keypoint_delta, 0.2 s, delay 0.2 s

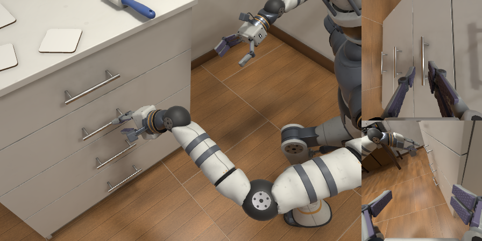R 156 706 799, -68 47 -56, -47 32 83, 120. L -181 735 540, -72 59 37, -38 -77 51, 29. Camera 1355, -1 80 60, 100 1 0

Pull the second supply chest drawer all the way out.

R500500500500500500500500500 L493503506499500499500501500
